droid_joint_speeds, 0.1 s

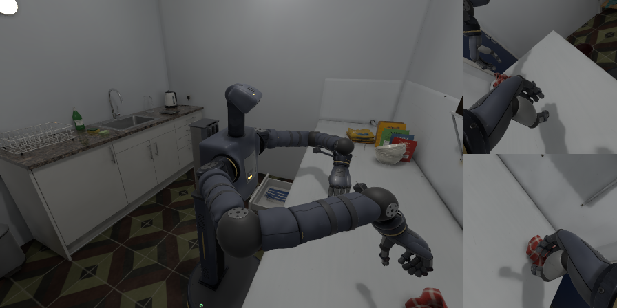R joints 108 51 -100 93 89 -58 21, 617 -226 1038, 0 0 -100, 92 39 0, 28, tips 15 25 124, 21 68 125, 4 68 126, -12 69 121, -27 71 109. L joints 82 41 -72 109 102 -70 -21, 455 55 1001, -1 0 -100, -5 100 0, 29, tips 15 -25 124, 21 -68 125, 4 -68 125, -13 -69 122, -28 -70 109. Torso joints 648. Base. Camera 411 -760 1525, -41 81 -41, 89 45 -1

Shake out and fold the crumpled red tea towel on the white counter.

[0.01, 0.18, -0.06, -0.04, -0.34, -0.12, 0.54, 0.70, 0.000, 0.000, 0.000, 0.000, 0.000, 0.000, 0.000, 0.000, 0.000, 0.000, 0.000, 0.000, 0.000, 0.000, 0.000, 0.00, 0.00, 0.00, -0.01, 0.00, 0.00, -0.01, 0.70, 0.000, 0.000, 0.000, 0.000, 0.000, 0.000, 0.000, 0.000, 0.000, 0.000, 0.000, 0.000, 0.000, 0.000, 0.000, 0.001, 0.000, 0.000, 0.00]
